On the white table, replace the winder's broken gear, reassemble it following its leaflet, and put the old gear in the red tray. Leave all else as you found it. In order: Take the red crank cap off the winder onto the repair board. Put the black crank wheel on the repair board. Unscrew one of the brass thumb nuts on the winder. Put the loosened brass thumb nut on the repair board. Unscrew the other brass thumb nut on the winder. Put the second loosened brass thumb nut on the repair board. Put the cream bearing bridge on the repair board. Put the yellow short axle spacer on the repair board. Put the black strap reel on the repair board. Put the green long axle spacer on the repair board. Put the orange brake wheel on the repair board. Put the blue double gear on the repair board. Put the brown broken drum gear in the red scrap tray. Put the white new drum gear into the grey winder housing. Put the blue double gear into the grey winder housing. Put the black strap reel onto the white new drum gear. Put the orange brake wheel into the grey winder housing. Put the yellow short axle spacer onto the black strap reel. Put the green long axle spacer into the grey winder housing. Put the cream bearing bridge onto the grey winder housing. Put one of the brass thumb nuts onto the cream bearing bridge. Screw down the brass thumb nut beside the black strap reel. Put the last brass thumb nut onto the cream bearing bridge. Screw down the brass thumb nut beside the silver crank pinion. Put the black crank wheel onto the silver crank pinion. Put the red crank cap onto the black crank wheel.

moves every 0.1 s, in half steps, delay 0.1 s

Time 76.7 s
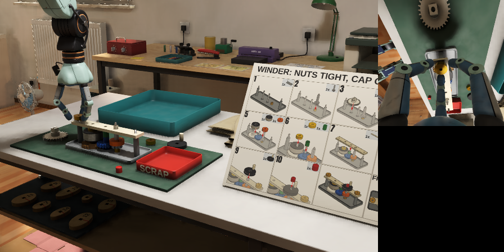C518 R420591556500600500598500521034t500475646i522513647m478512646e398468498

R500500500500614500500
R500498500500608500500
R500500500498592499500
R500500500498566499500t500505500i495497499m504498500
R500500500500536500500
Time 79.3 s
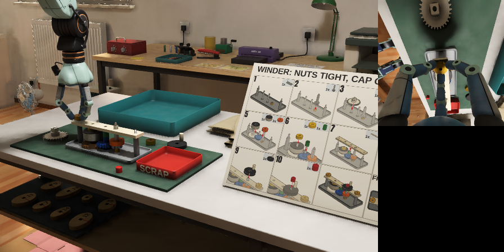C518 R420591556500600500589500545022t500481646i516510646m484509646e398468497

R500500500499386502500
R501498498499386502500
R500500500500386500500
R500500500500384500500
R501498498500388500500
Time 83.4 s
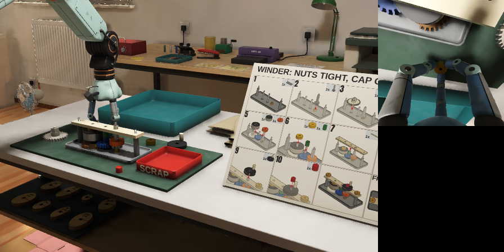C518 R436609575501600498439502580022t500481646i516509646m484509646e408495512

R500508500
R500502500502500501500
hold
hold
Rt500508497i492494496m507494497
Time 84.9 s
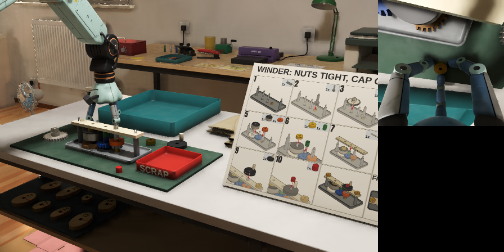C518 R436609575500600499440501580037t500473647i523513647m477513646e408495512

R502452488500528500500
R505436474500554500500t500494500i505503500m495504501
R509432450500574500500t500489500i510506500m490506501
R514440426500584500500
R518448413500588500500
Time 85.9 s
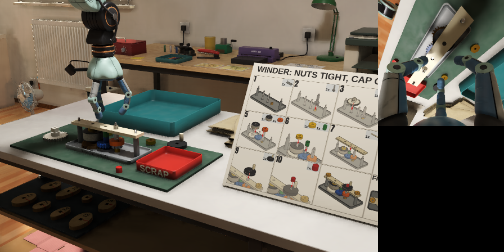C518 R442586545500600501550499587059t500462647i533519647m467519647e407465490

R504504489497512501500
R501502496
hold
hold
R500510500
R498524499
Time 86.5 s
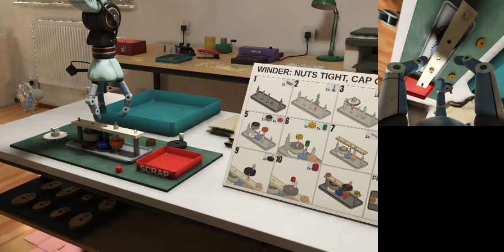C518 R443586543500600500554500584059t500462647i533519647m467519647e408465490

R498536499
R499542497
R501534498
R500522500
R500510500
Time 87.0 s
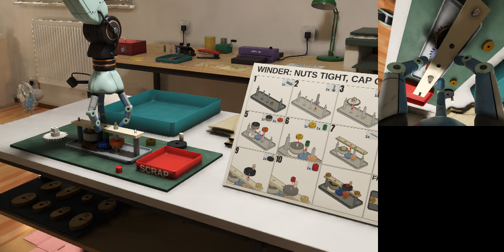C518 R443595543500600499554501584059t500462647i533519647m467519647e410470493

hold
R500500500
Rt500505500i495498500m505497500
hold
Rt500505500i496497500m505497500
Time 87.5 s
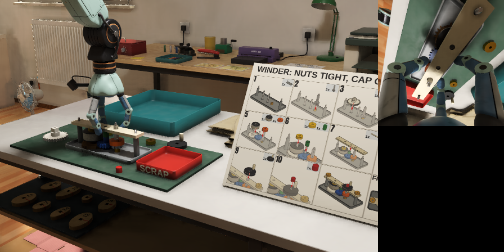C518 R443596543500600500554500584055t500465647i531518647m469517647e410470494

Rt500505500i496497500m504498500
Rt500502500i498499500m503498499
Rt500505498i494497498m507496497
Rt500508497i491494496m510494496
Ri492494497m508494497
R500498500t500509498i494494498m506494498
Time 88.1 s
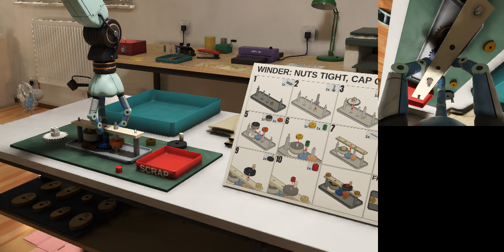C518 R443596543500600500554500584041t500469646i523515645m478515645e410470494

R500490500i497494499m503494499
R500480500
R500474500i498494499m502494499
R500472500
R500474500t500508497i499494499m501493498
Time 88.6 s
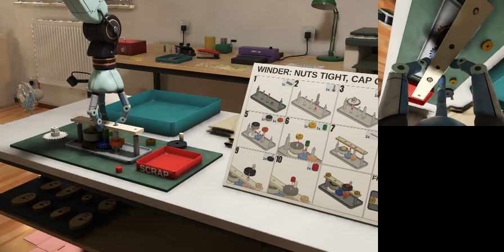C518 R443592543500600500554500584040t500469647i522514645m479514646e409468492

R500478500
R500486500t500507497i497497498m504496498
Rt500508497i496497498
Rt500509497i495496498m505496498
hold
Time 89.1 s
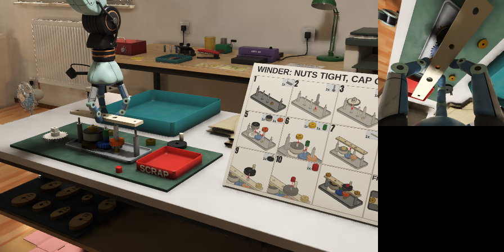C518 R443588543500600500554500584039t500469646i521515645m479515645e408466490

Ri497495499m504494498
R502494505
R508490513
R516504531
R527526550
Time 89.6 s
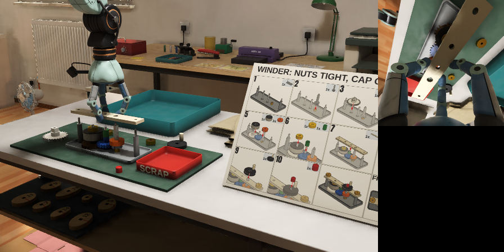C518 R443587544500600500554500584038t500469646i521515645m480514645e408466491

R533546563499500502500
R537558568
R533558561500500500500i498494498m503494498
R527552550500498500500
R519544536
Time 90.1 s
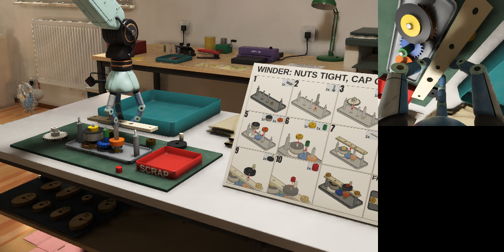C518 R452599560499600498554502584038t500469646i521514645m480514645e415484502

R514538526500500500500
R508526513
R503516503
Rm502493499
R501502498
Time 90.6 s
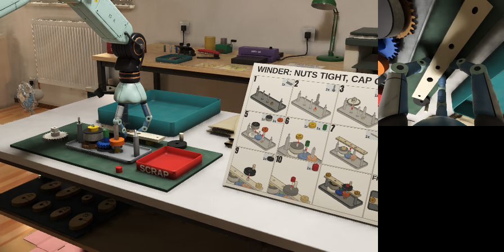C518 R455608566498600498554503584038t500469646i521514645m480514645e418496507

R500500500
hold
hold
Ri497496499m504495498
hold
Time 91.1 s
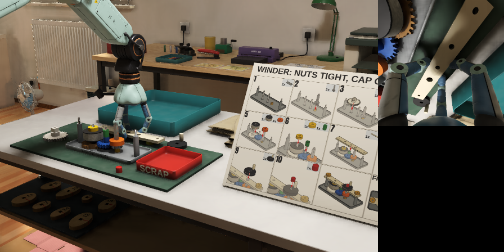C518 R455608566498600498554503584038t500468646i521514645m480514645e418496507

R498502499
hold
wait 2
R500500500
Rt500504499i499498499m502497499
Rt500501500i500500501m500500501
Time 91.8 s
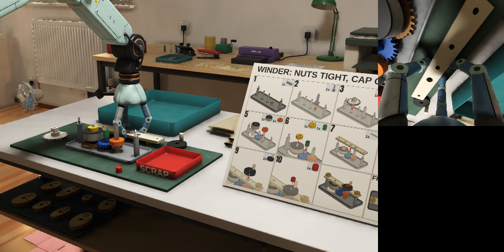C518 R455609566498600498554503584037t500469646i520514645m481514645e418496507

Rt500498500i502501500m498501500
Rt500496500i504502500m496502500
Rt500492500i510504500m489505500
Ri511504501m487505501
Rt500498500m491503501
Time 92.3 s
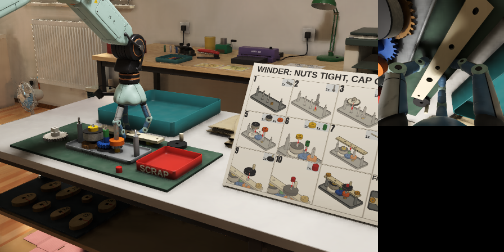C518 R455609566498600498554503584047t500464647i524517645m477517645e418496507

Ri505501501
R500494500
R500482500
R497462497
R491438495
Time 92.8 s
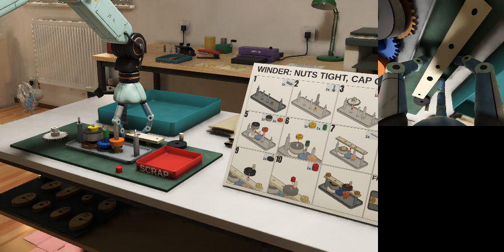C518 R455607566498600498554503584060t500462647i532519646m468519646e418495507

R476428483503500499500t500511500i491495500m509494500
R456430467t500503499i496498499m503497499
R440442455t500504500i497498500m503498500
R428458447500500500500t500505500i496498500m504497500
R426476446t500504501i497498501m503498501
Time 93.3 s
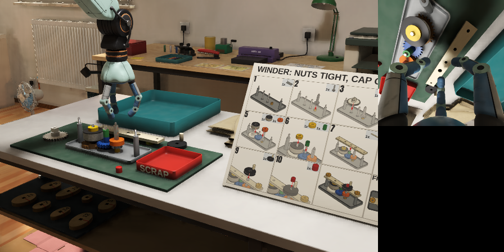C518 R444589558499600500554500584049t500467646i528516646m472516646e408472497

R435490451498502499500t500505500i497498500m504498500
R453502464t500503499i497498499m503498499
R473510480500500500500t500508498i492495497m509495497
R488512492t500502499i497498499m503498499
Rt500505498i494496498m506496498
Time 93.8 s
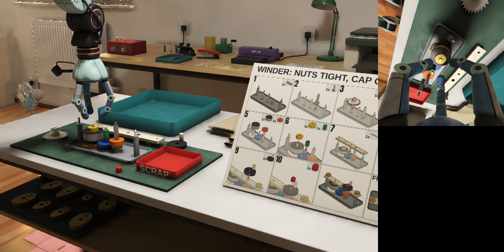C518 R431588548500600500554500584035t500474646i523513646m478513646e403465493

Rt500496501i503502502m496502502
hold
hold
R500510500
R499522502
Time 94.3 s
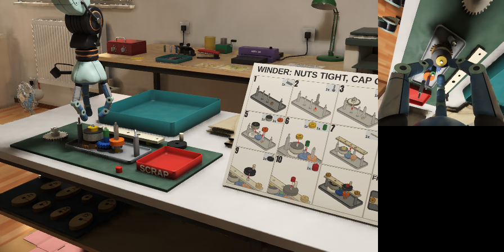C518 R431589548500600500554500584037t500473646i523513647m477513647e403466493

R499532502
R500536500
R500528500
R500518500
R500508500
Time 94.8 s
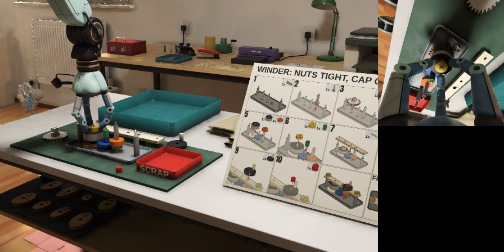C518 R431597548500600500554500584037t500473646i523513647m477513647e405470496

hold
Rt500504500i496497500m504498500
hold
Rt500504500i496497500m505498500
Rt500504500i495498500m504497500
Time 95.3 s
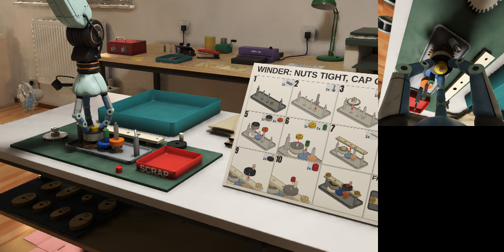C518 R431597548500600500554500584032t500476646i521512647m479512647e405470496

Rt500504500i496498500m504497500
Rt500504500i496498500m504497500
Rt500500501i499500500m501500500
Rt500503499i495497498m505498498
Rt500506497i491495495m509495495
Rt500509496i488493494m512493494
R500500500
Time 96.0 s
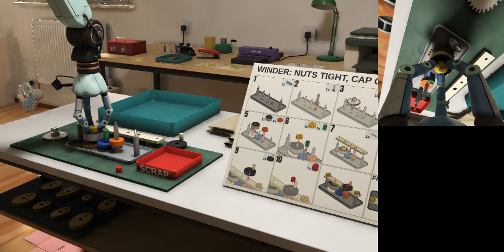C518 R431597548500600500554500584022t500480646i516509646m484509646e405470496

R500490500
R500480500
R500476500
R500478500m510495495
R500486500
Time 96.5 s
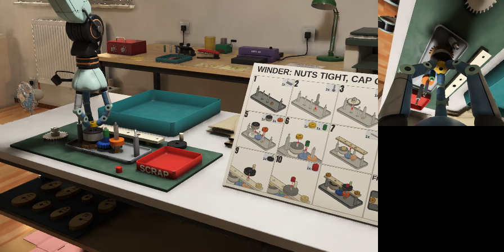C518 R431593548500600500554500584022t500480646i516509646m484509646e404468495

hold
hold
hold
R492496497
R481496493
R461506484
